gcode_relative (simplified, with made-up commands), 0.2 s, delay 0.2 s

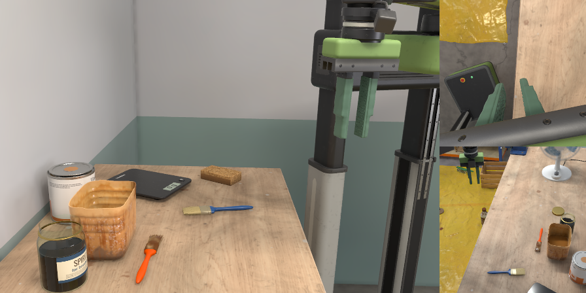R 356 -510 1171, -3 0 -100, -8 -100 1, 26. Camera 930 -949 1329, -90 33 -27, 34 94 2

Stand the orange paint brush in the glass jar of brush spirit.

G91 G1 X-21.5 Y-49.8 Z0.2 A-0.3 B1.3 C-3.0 S26.4
